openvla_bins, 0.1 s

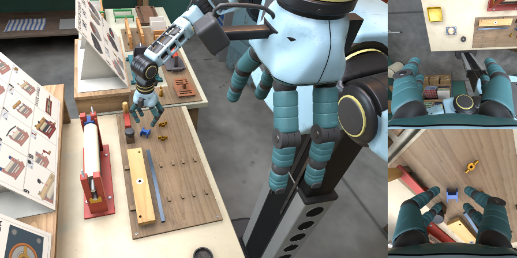R -174 -39 1117, -7 72 69, 95 25 -17, 43, tips 19 -30 131, 19 29 131, -19 29 131, -19 -29 131. L 81 -1 324, -7 72 69, -22 -69 69, 112, tips 19 66 131, 19 -66 131, -19 -66 131, -19 66 131. Base. Camera 1636, 7 -72 -69

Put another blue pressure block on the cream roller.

127 132 131 128 128 128 94 128 128 128 128 128 128 128 128 128 128 128 128 128 128 128 128 128 128 255 128 128 128 128 128 128 128 128 128 128 128 128 128 128 128
